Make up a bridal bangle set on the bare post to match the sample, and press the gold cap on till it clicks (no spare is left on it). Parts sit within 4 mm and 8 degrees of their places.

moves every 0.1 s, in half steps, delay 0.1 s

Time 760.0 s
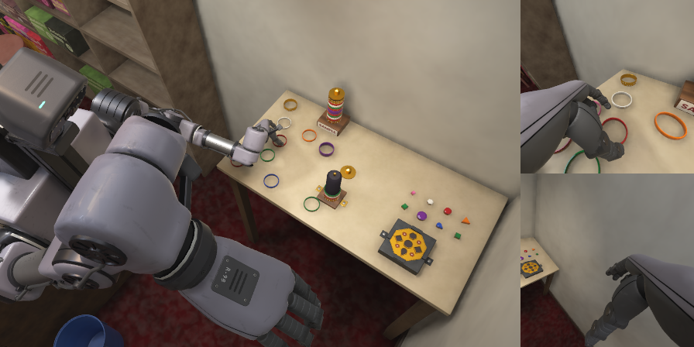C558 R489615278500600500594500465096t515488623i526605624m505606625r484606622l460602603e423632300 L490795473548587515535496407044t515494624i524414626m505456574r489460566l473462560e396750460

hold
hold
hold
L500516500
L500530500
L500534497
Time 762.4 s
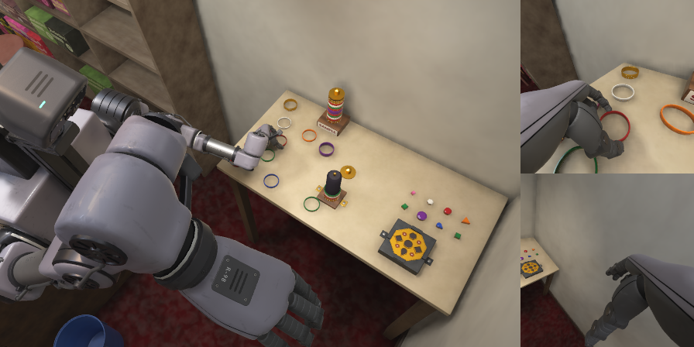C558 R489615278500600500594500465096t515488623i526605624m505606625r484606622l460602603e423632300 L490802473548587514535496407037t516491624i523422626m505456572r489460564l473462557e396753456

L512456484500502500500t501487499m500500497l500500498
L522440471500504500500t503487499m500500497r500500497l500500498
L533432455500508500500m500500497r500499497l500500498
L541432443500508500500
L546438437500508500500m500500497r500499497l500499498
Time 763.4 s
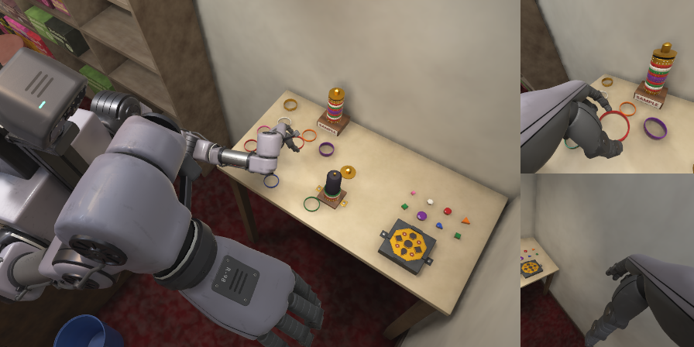C558 R489615278500600500594500465096t515488623i526605624m505606625r484606622l460602603e423632300 L506775449549587509525496403036t515490624i523422625m505456563r488458556l473461552e414758436

L553458427500508500500
L554460425500510500500
L555464424501510498500
L557468422500508497500
L555474421498508499500
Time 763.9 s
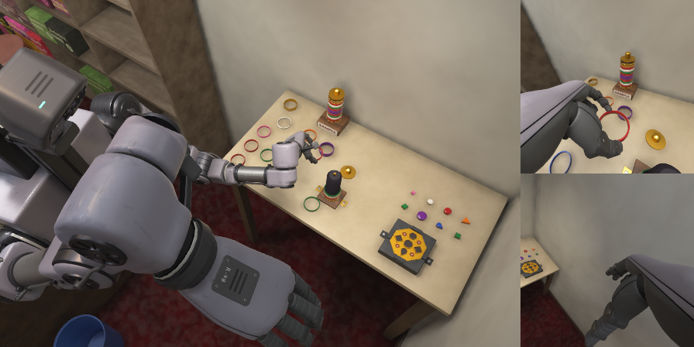C558 R489615278500600500594500465096t515488623i526605624m505606625r484606622l460602603e423632300 L521763428549587505516496401037t515490624i523422625m505455562r488457556l472460551e429755413

L554480425500508500500
L543492437500508500500
L531502455
L515510479
L507512492
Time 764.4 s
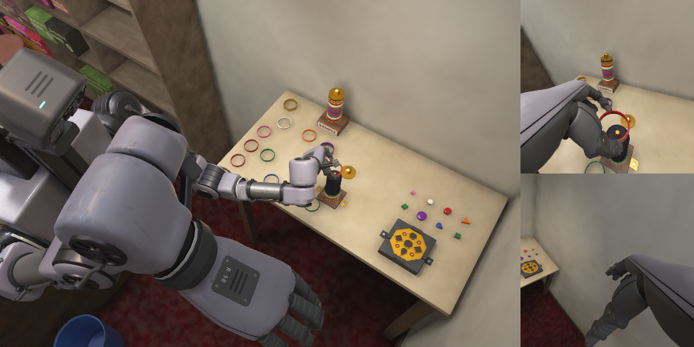C558 R489615278500600500594500465096t515488623i526605624m505606625r484606622l460602603e423632300 L533759410549587502510496401037t515490624i523422625m505455562r488457556l472460551e438748397

L501508498
L500504500
Lt503488499
hold
hold
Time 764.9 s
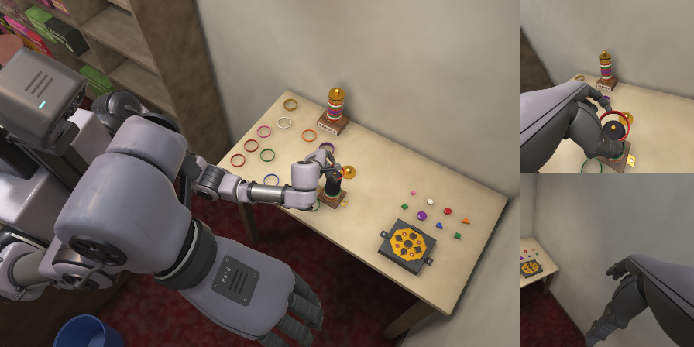C558 R489615278500600500594500465096t515488623i526605624m505606625r484606622l460602603e423632300 L534761409549587502510496401037t515490624i523422625m505455562r488457556l472460551e438748396

L500506500
L499514502
L499524502
L500532500
L500542500
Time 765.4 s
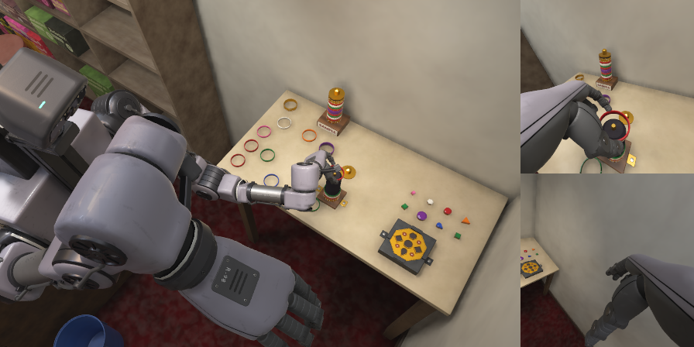C558 R489615278500600500594500465096t515488623i526605624m505606625r484606622l460602603e423632300 L534764409549587502510496401037t516490624i523422625m505455562r488457556l472460551e437748396

L498552499
L498566499
L500576500
L500566500
L499550502
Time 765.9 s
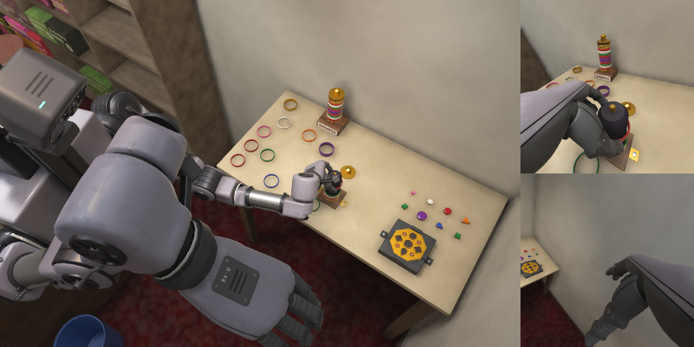C558 R489615278500600500594500465096t515488623i526605624m505606625r484606622l460602603e423632300 L534780409549587502510496401037t516490624i523422625m505455562r488457556l472460551e434751397

L500532500
L500520500
hold
hold
hold
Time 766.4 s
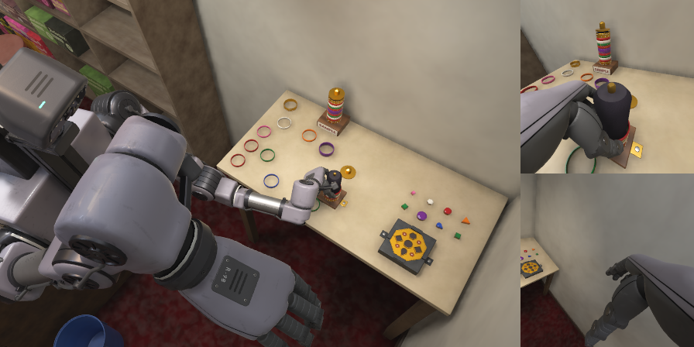C558 R489615278500600500594500465096t515488623i526605624m505606625r484606622l460602603e423632300 L534788409549587502510496401037t516490624i523422625m505455562r488457556l472460551e433751398

Lt500494500i499506500
Lt499500500i500501500
Lt500501500i500499500
hold
Lt501501500i500499500
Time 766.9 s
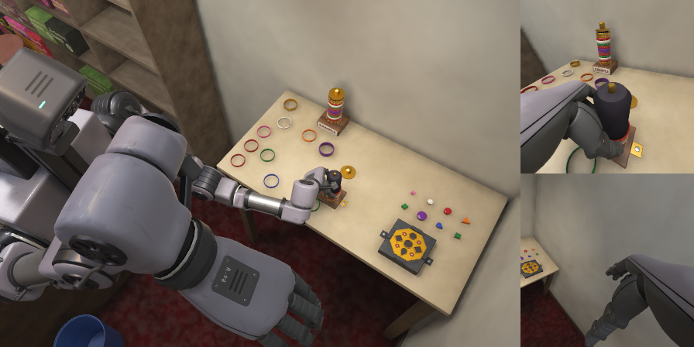C558 R489615278500600500594500465096t515488623i526605624m505606625r484606622l460602603e423632300 L534788409549587502510496401039t515492624i523421626m505455562r488457556l472460551e433751398

Li500499500
Lt500505500i500495500m500500501
Lt500504500i501494500m500501505r500502504l500501504
Lt499502500m500502507r500501505
Lt499499500m500502508r500501505l500501504
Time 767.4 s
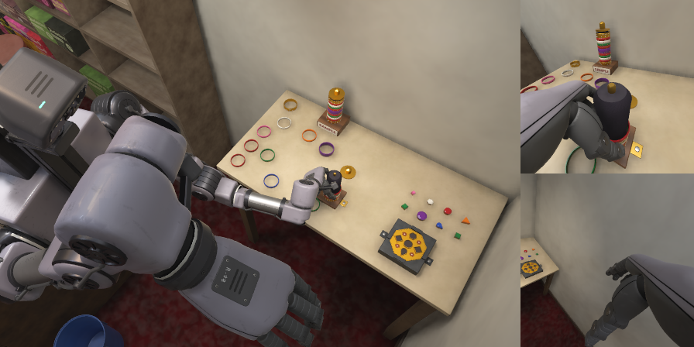C558 R489615278500600500594500465096t515488623i526605624m505606625r484606622l460602603e423632300 L534788409549587502510496401046t516496624i524415626m505456565r488458558l472461553e433751398

L490498502t499497500m500500506r500501506l500501505
L473492503m500499505
L458486509r500501504
L449484519l500501502
L453486536
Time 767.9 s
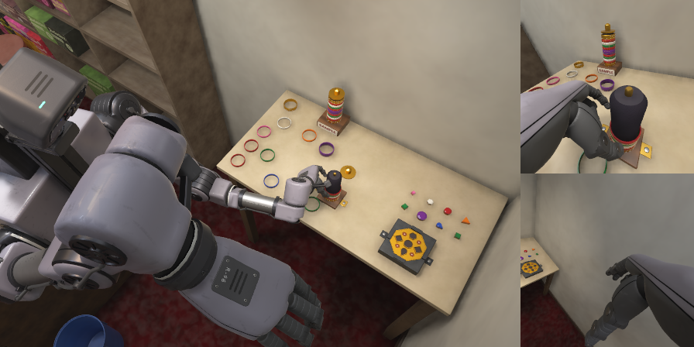C558 R489615278500600500594500465096t515488623i526605624m505606625r484606622l460602603e423632300 L528786410549587501510496401043t515494624i524414626m505456574r489460565l473462559e429754399

L460490555
L479498577
L498508591
L516514601
L527518600
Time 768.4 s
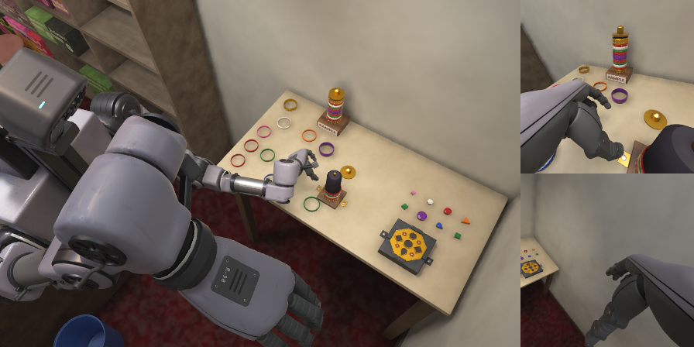C558 R489615278500600500594500465096t515488623i526605624m505606625r484606622l460602603e423632300 L522785429550587501510496401043t515493624i524414626m505456574r489460566l473463560e421759413

L533522597
L540526595
L540528585
L536530568
L526526546
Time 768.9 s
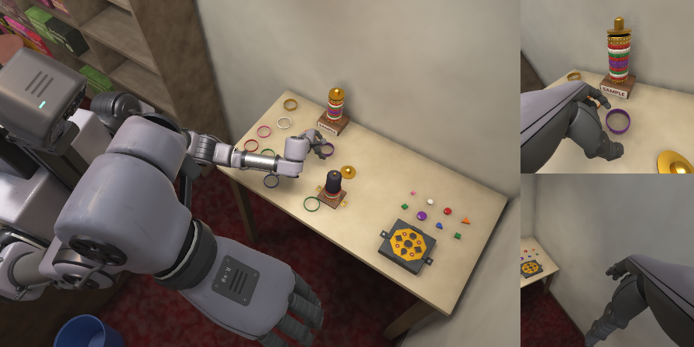C558 R489615278500600500594500465096t515488623i526605624m505606625r484606622l460602603e423632300 L532792454549587501510496401043t515493624i524414626m505456574r489460566l473463560e428754431

L513518525
L505512510
hold
hold
hold
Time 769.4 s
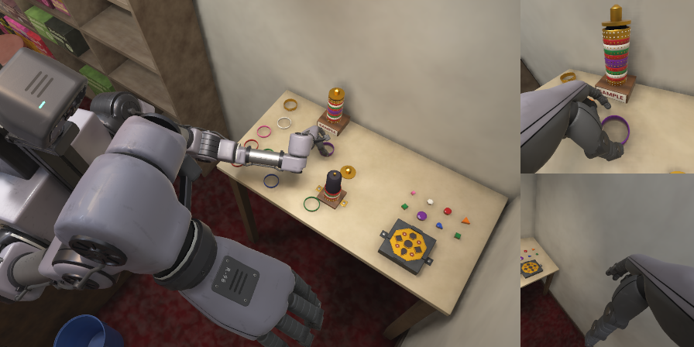C558 R489615278500600500594500465096t515488623i526605624m505606625r484606622l460602603e423632300 L534796459549587502510496401043t515493624i524414626m505456574r489460566l473463560e431751433

hold
L500514497
L500528497
L500532497
L500526500
L500518500
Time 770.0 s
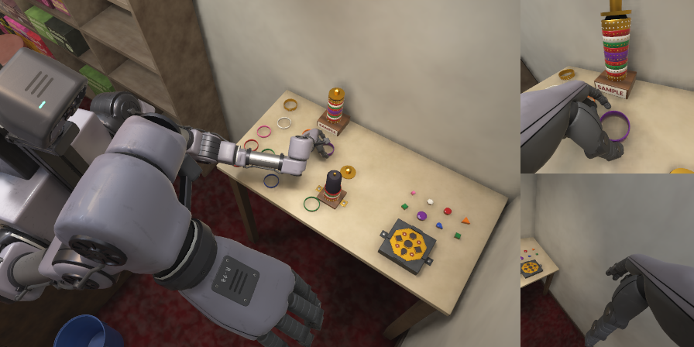C558 R489615278500600500594500465096t515488623i526605624m505606625r484606622l460602603e423632300 L534800459549587502510496401043t515493624i524414626m505456574r489460566l473463560e432751431

L500510500
hold
hold
Lt500498500i500503500
Lt500494500i499507500
Lt500491500i499510500
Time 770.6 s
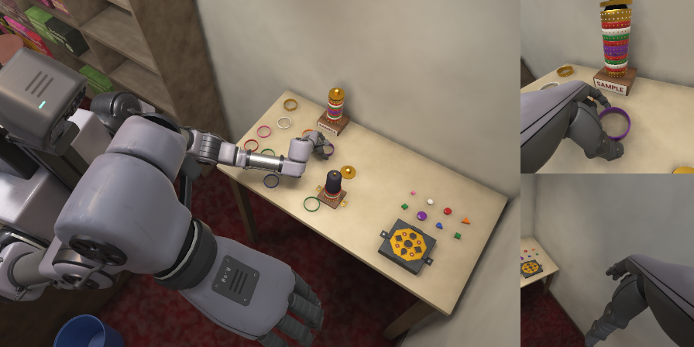C558 R489615278500600500594500465096t515488623i526605624m505606625r484606622l460602603e423632300 L534802459550587501510496401043t515493624i524415626m505456574r489460566l473463560e432751431

Lt500490500i500505500
Lt500501500i500501500
Lt500497500i500505499m500500499r500500499l500499499
Lt500493500i499510499m500500497r500500497l500500498
Lt499489500i499512499l500500497
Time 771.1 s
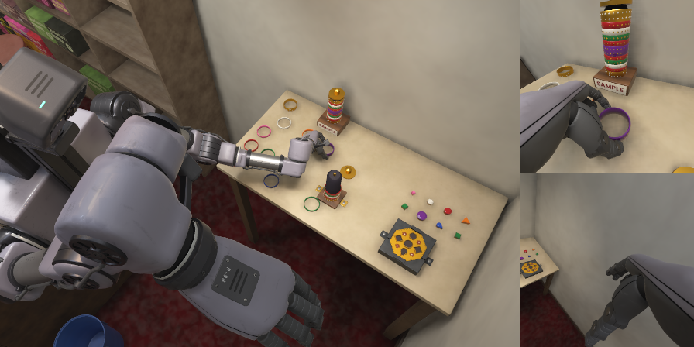C558 R489615278500600500594500465096t515488623i526605624m505606625r484606622l460602603e423632300 L534802459550587501510496401038t516491624i523421625m505456574r489460565l473462559e432751431

L498494499i499510499m500500497r500500497
L500476497t500487499i499511498m500500497r500500497l500500497
L501452493m500500497
L502432486m500500497r500500497l500500498
L499422473t503488499m500500497r500499497l500500498
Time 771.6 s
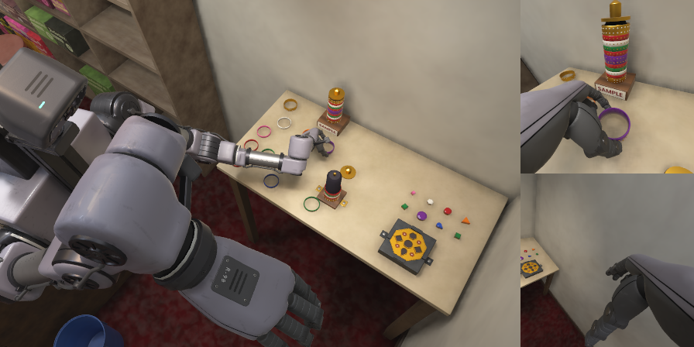C558 R489615278500600500594500465096t515488623i526605624m505606625r484606622l460602603e423632300 L534795457550587502510496401036t514490624i523422625m505456569r489460561l473463555e431751432

L500416457
L500416445m500500497r500499497l500499498
L502420436
L503426426m500500497r500499498l500499498
L501436422
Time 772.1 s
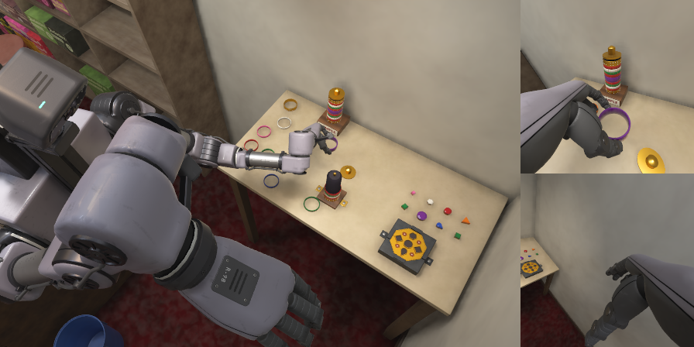C558 R489615278500600500594500465096t515488623i526605624m505606625r484606622l460602603e423632300 L534773444550587502510496401036t515490624i523422625m505456565r488459557l473462553e433751427

L499442415
L500446411m500499499r500499500l500499499
L501458406
L501470406
L501486416
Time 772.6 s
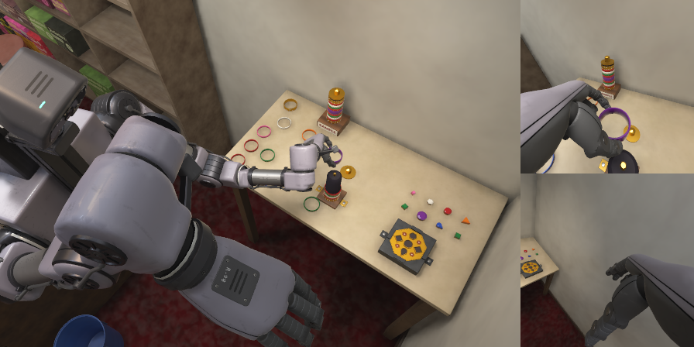C558 R489615278500600500594500465096t515488623i526605624m505606625r484606622l460602603e423632300 L534759420549587502510496401036t515490624i523422625m505455562r488457556l472461551e438749408

L500502445
L500512469
L500516487
L501512496
hold
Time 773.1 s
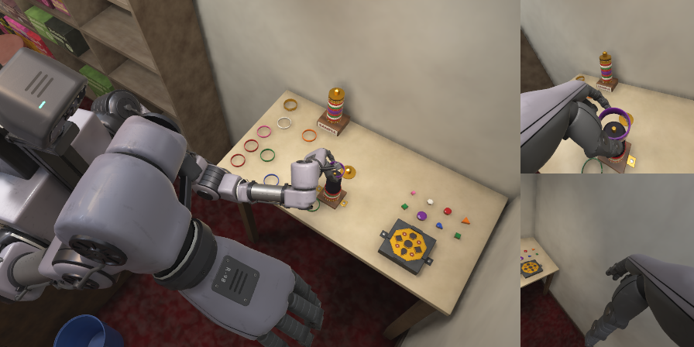C558 R489615278500600500594500465096t515488623i526605624m505606625r484606622l460602603e423632300 L534761409549587502510496401037t515490624i523422625m505455562r488457556l472461551e438748396

L499502502
hold
hold
L500506500
L500514500
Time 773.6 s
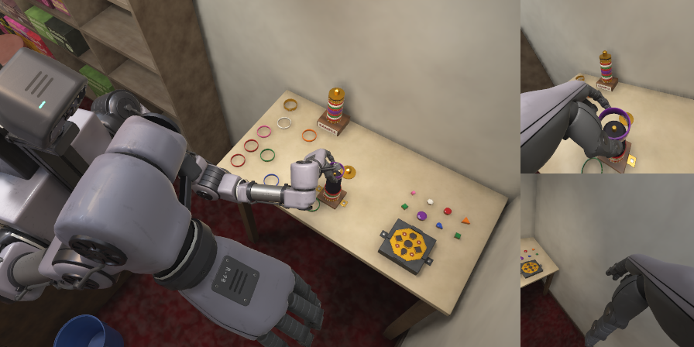C558 R489615278500600500594500465096t515488623i526605624m505606625r484606622l460602603e423632300 L534761409549587502510496401037t515490624i523422625m505455562r488457556l472461551e438748396

L500526500
L500532500
L498540499
L498546499
L500558500
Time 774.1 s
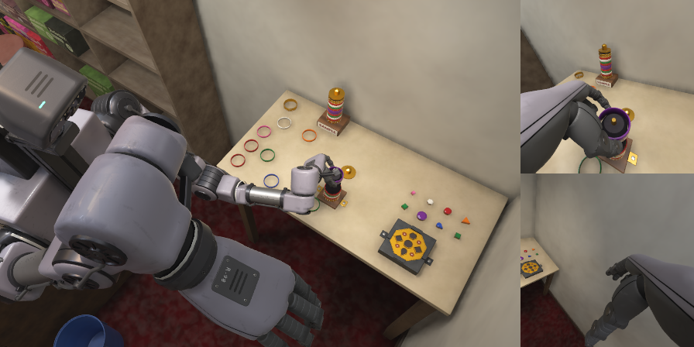C558 R489615278500600500594500465096t515488623i526605624m505606625r484606622l460602603e423632300 L534769409549587502510496401037t515490624i523422625m505455562r488457556l472461551e436749397

L500566500
L500560500
L500544500
L500528500
L500516500
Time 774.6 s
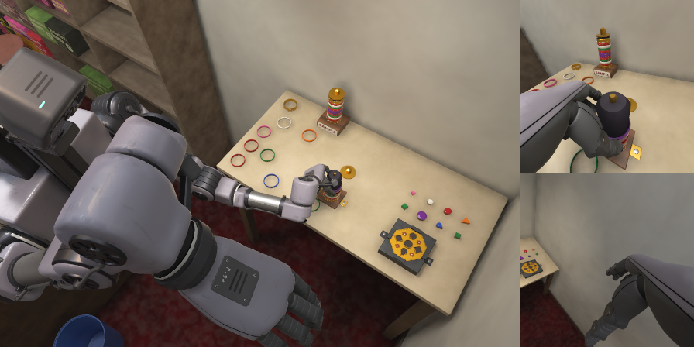C558 R489615278500600500594500465096t515488623i526605624m505606625r484606622l460602603e423632300 L534784409549587502510496401037t515490624i523422625m505455562r488457556l472461551e434751398

L500508500
L500502500
hold
hold
Lt501494500i500506500
Lt499500500i500501500
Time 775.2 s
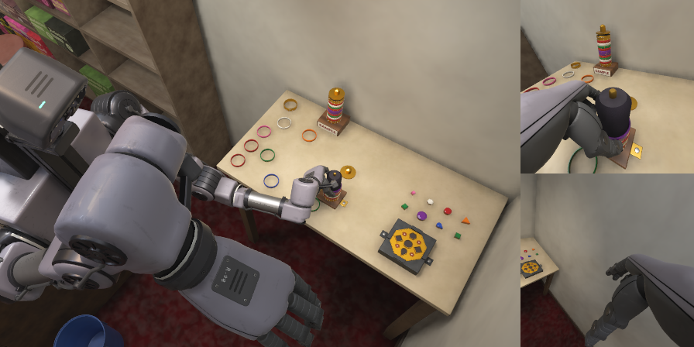C558 R489615278500600500594500465096t515488623i526605624m505606625r484606622l460602603e423632300 L534785409549587502510496401037t515490624i523422625m505455562r488457556l472461551e433751398

Lt500501500i500499500
hold
Lt500501500i500499500
Lt500501500i500499500
Lt500505500i500495500m500500501
Lt500504500i500494500m500501505r500502504l500501504
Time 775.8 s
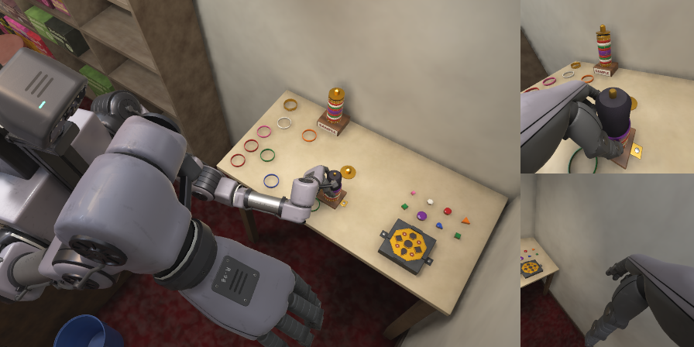C558 R489615278500600500594500465096t515488623i526605624m505606625r484606622l460602603e423632300 L534785409549587502510496401040t515492624i524419626m505455562r488457556l472461551e433751398

Lt500502500m500501506r500503506l500502506
Lt500499500m500500506r500503507l500501507
L494498500t500498500m500500506r500501506l500501505
L485496503m500500505r500500504
L467496514m500501504
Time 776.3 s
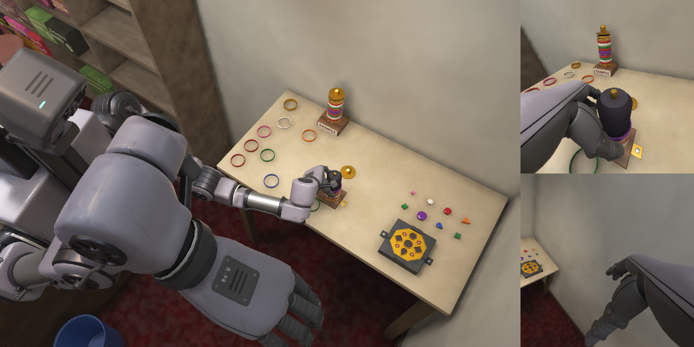C558 R489615278500600500594500465096t515488623i526605624m505606625r484606622l460602603e423632300 L533785409549587502510496401044t515494624i524414626m505456571r489460564l473462558e433751398

L448496527r500500501l500500501
L432498542
L423500553m500500501
L419504560
L421506561
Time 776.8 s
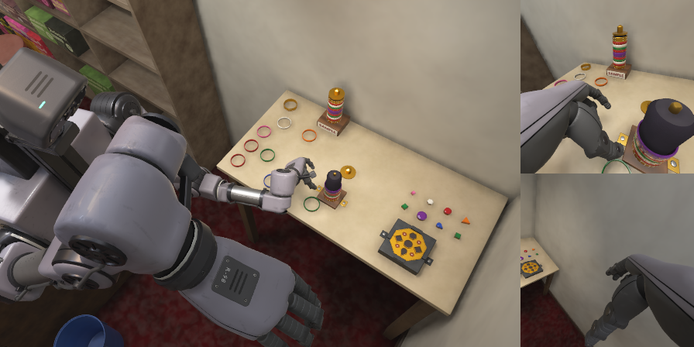C558 R489615278500600500594500465096t515488623i526605624m505606625r484606622l460602603e423632300 L517784419550587501510496401043t515494624i524414626m505457574r489460566l473463560e419759406

L423506565
L421508567
L423510568
L425510565
L426510568
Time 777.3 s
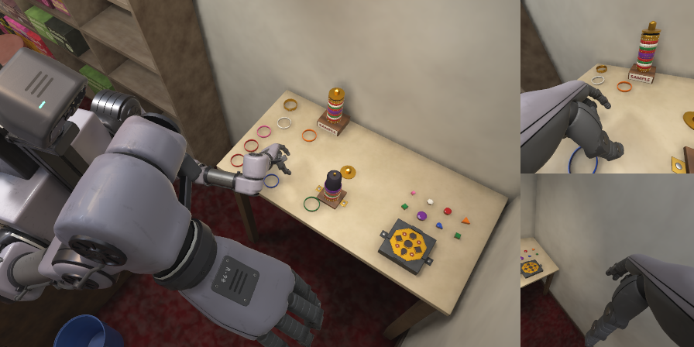C558 R489615278500600500594500465096t515488623i526605624m505606625r484606622l460602603e423632300 L496786437550587501510496401044t515494624i524414626m505457574r489460566l473463560e399763425

L424512570
L426514568
L429514568
L427514569
L426516571
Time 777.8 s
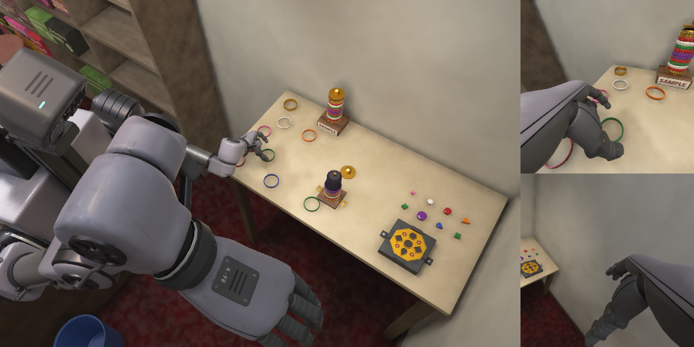C558 R489614278500600500594500465096t515488623i526605624m505606625r484606622l460602603e423632300 L476790455550587501510496401044t515494624i524414626m505457574r489460566l473463560e380754453

L434518562
L443520554
L462518538
L479512521
L491508508
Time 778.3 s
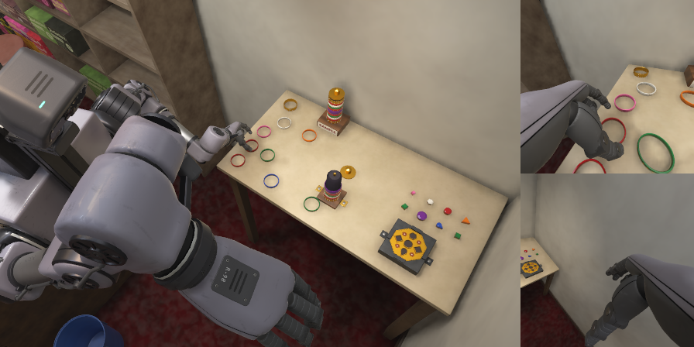C558 R489615278500600500594500465096t515488623i526605624m505606625r484606622l460602603e423632300 L461795469550587501510496401044t515494624i524414626m505457574r489460566l473463560e370732477

hold
hold
hold
L501516498
L501530498
L501532498
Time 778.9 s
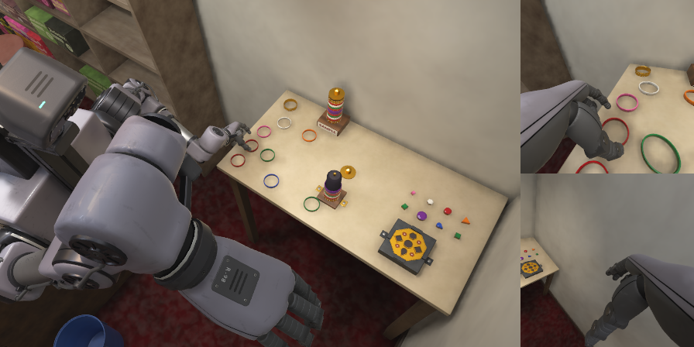C558 R489615278500600500594500465096t515488623i526605624m505606625r484606622l460602603e423632300 L461796470549587501510496401044t515494624i524414626m505457574r489460566l473463560e369732477

L502526501
L500518503
L500510500
L500504500
hold
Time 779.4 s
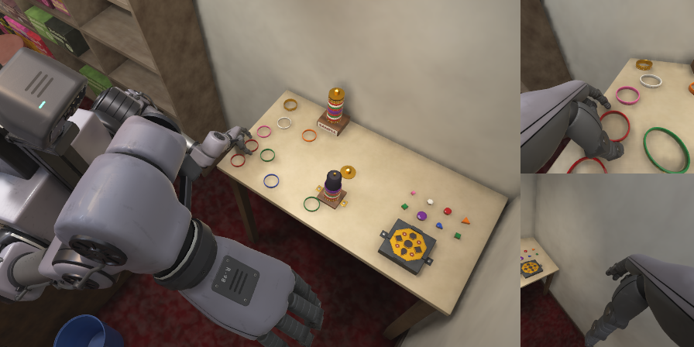C558 R489615278500600500594500465096t515488623i526605624m505606625r484606622l460602603e423632300 L461802470550587501510496401043t515493624i524414626m505457574r489460566l473463560e367737472

hold
Lt500498500i500504500
Lt500494500i500507500
Lt500491500i499510500
Lt500490500i500505500
L499502502t500496500i500501500
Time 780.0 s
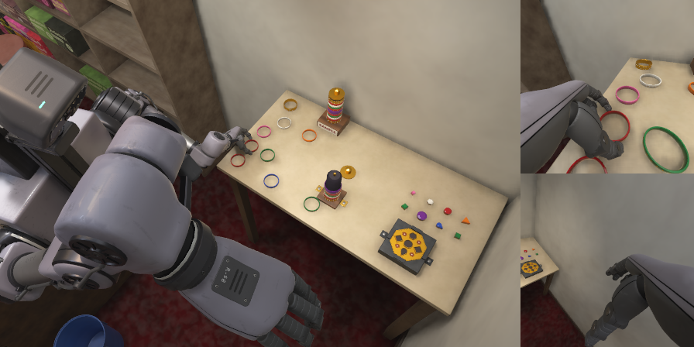C558 R489615278500600500594500465096t515488623i526605624m505606625r484606622l460602603e423632300 L461802469550587501510495401038t516491624i523421626m505457574r489460566l473463560e367737472

Lt500498500i500504500m500500499
Lt499494500i499509499m500500497r500499498l500500498
Lt499490499i499513498r500500497
L500496500i499511498m500500497l500500497
L503488497t499487499i499511498m500500497r500500497
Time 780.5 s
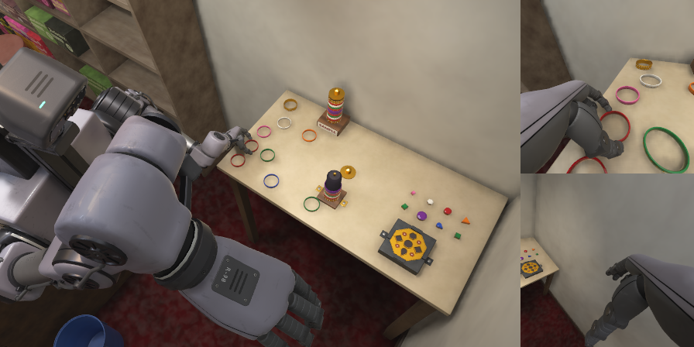C558 R489615278500600500594500465096t515488623i526605624m505606625r484606622l460602603e423632300 L461802470550587501510495401037t516491624i523423625m505457572r489460563l473463558e367737472

L513474490t501487499m500500497r500500497l500500498
L531458476m500500497l500500498
L545450463t503487500m500500497r500500497l500500498
L557446452
L567444444m500500497r500499497l500499498
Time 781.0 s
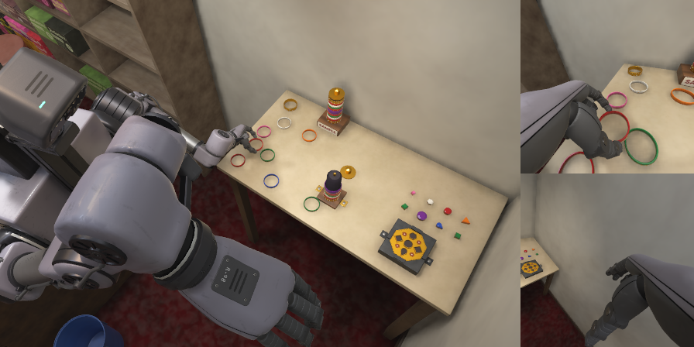C558 R489615278500600500594500465096t515488623i526605624m505606625r484606622l460602603e423632300 L468793464549587501510496401036t514490624i523422625m505456567r489460559l473463555e372740471

L571446442
L572450441i499512498m500500497r500499498l500499498
L572454441
L572456441
L575456440m500499499r500498499l500499499
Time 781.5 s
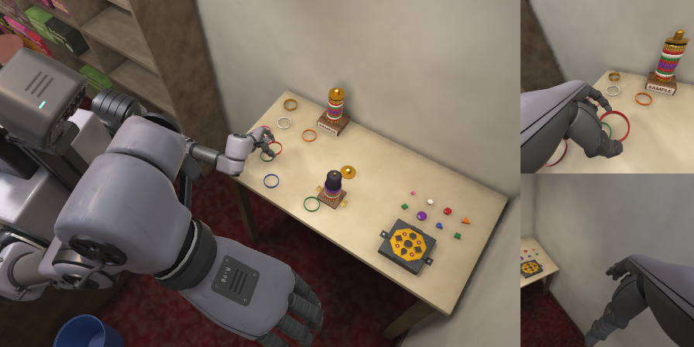C558 R489615278500600500594500465096t515488623i526605624m505606625r484606622l460602603e423632300 L487779448549587501510496401036t515490625i523422625m505456563r488459556l473461552e389756450

L573458439
L575458438
L573460439
L575462440
L575466440
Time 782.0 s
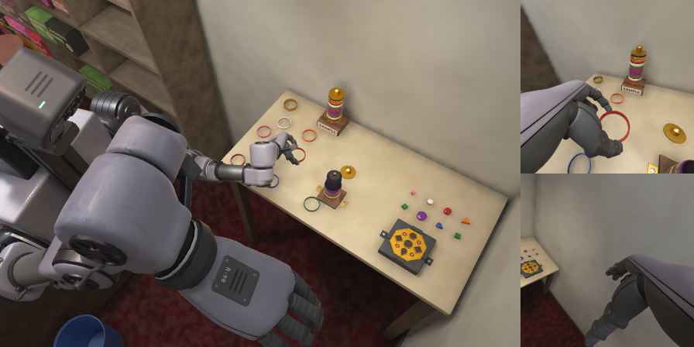C558 R489615278500600500594500465096t515488623i526605624m505606625r484606622l460602603e423632300 L507768431549587502510496401037t515490625i523422625m505455563r488457555l472461552e412761423

L575468438
L575470438
L578474437
L570482444
L555492455
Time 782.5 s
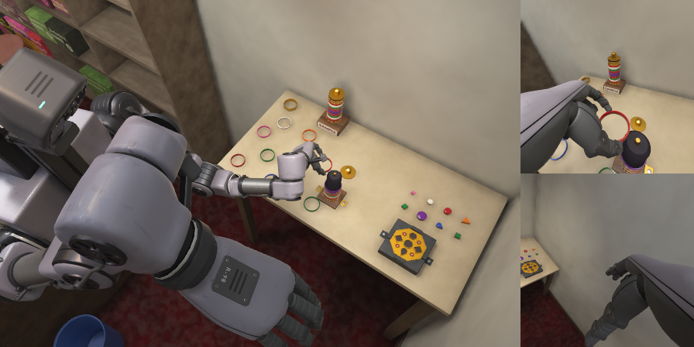C558 R489615278500600500594500465096t515488623i526605624m505606625r484606622l460602603e423632300 L527760415549587502510496401037t515490625i523422625m505455563r488457555l472461552e432753403

L533504471
L515512486
L507510495
hold
hold
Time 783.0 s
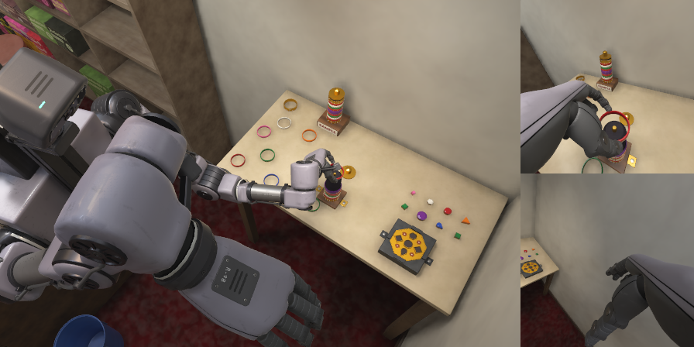C558 R489615278500600500594500465096t515488623i526605624m505606625r484606622l460602603e423632300 L534761409549587502510496401037t515490625i523422625m505455563r488457555l472461552e438748396

hold
L499508502496500499500
L500516503491500498500
L500524503493500499500
L500532500
L500544500
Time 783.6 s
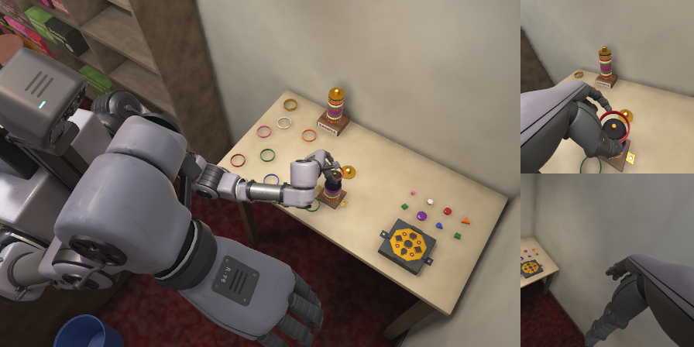C558 R489615278500600500594500465096t515488623i526605624m505606625r484606622l460602603e423632300 L534764409550587498510492401037t515490625i523422625m505455563r488457555l472461552e437749398

L498554499
L499558502t503487499l500499499
L500552500
L500538500
L498522499
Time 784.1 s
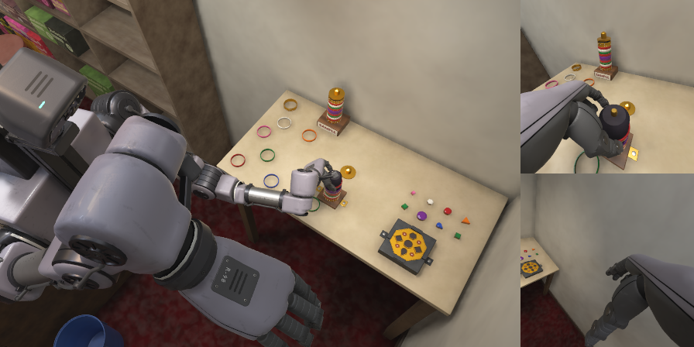C558 R489615278500600500594500465096t515488623i526605624m505606625r484606622l460602603e423632300 L534778409550587498510492401037t516490625i523422625m505455563r488457555l472460551e434751399

L500510500
hold
hold
hold
Lt500494500i499506500
Lt499500500i500501500
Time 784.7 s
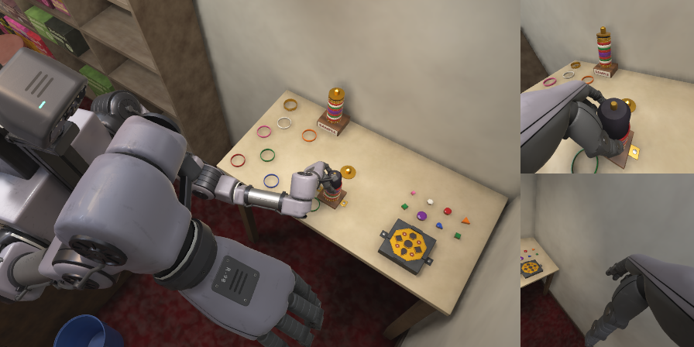C558 R489615278500600500594500465096t515488623i526605624m505606625r484606622l460602603e423632300 L534781409550587498510492401037t516491625i523422625m505455563r488457555l472460551e434751399

Lt500501500i500499500
hold
Lt501501500i500499500
Li500499500
Lt500505500i500495500
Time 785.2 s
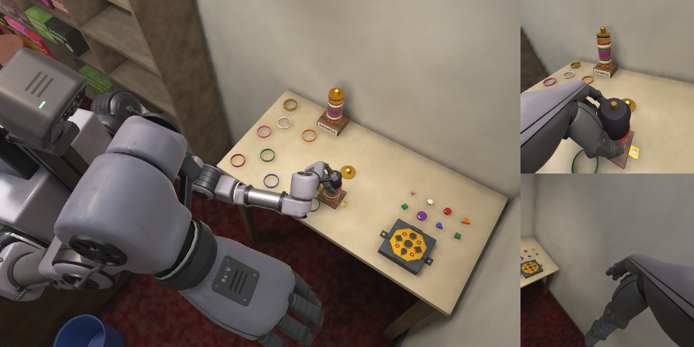C558 R489615278500600500594500465096t515488623i526605624m505606625r484606622l460602603e423632300 L534781409550587498510492401040t516492625i523421625m505455563r488457555l472460551e434751399

Lt500504500i500496500
Lt500502500i501495500m500501503r500501502l500501502
Lt499499500m500501506r500501505l500501504
L492496501t499498500r500501505l500501504
L476492503t499498500i500499500m500500506r500501505l500501505
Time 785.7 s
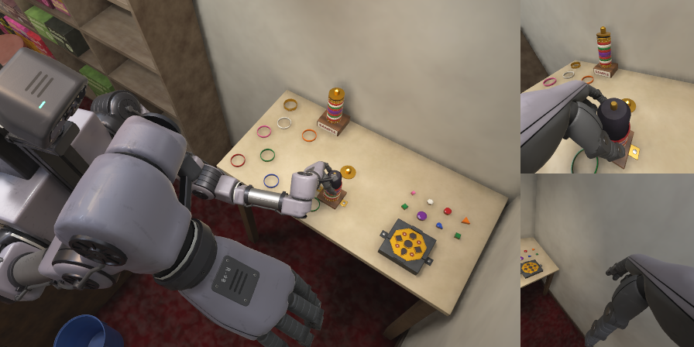C558 R489615278500600500594500465096t515488623i526605624m505606625r484606622l460602603e423632300 L534781409550587498510492401045t516496625i524415626m505456565r488458557l472460552e434751399

L454494511m500500506r500501505l500501504
L438494523r500501504l500501504
L423498537m500500503r500501504l500501503
L417504550503500500500r500501502
L417510560
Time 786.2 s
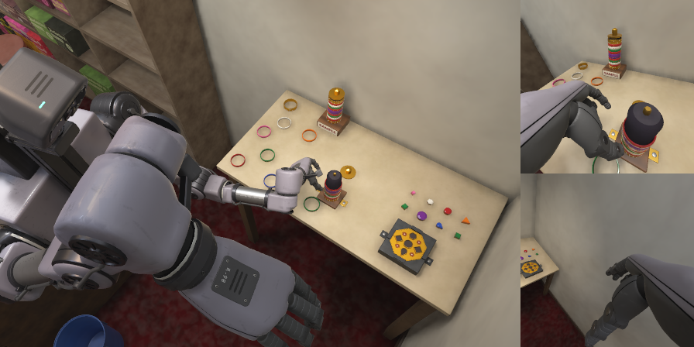C558 R489615278500600500594500465096t515488623i526605624m505606625r484606622l460602603e423632300 L521779414550586498510491401044t515494625i524414626m505457573r489459565l473462559e422758403

L420514566502500501500
L426518568502500501500
L427522569503500500500
L426524571
L427526572503500503500
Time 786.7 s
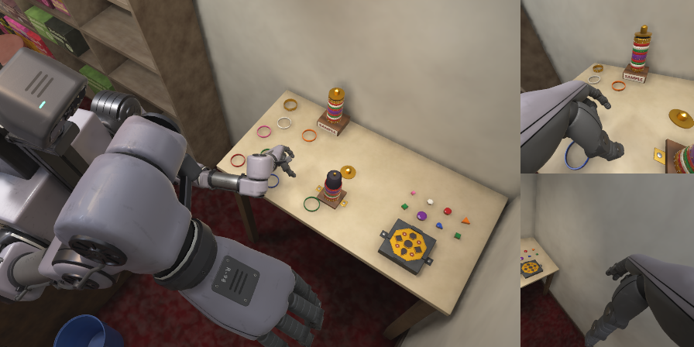C558 R489615278500600500594500465096t515488623i526605624m505606625r484606622l460602603e423632300 L500783432550586499510493401044t515494625i524414626m505457574r489460566l473462560e401763423

L432528573
L435532576
L440534570503500500500
L450532558
L466526539
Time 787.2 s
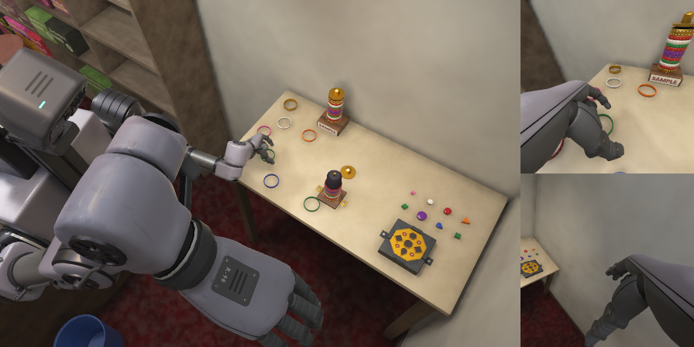C558 R489615278500600500594500465096t515488623i526605624m505606625r484606622l460602603e423632300 L482791451550587501509496401044t515494625i524414626m505457574r489460566l473462560e383756449

L483518523
L493512508
hold
hold
hold
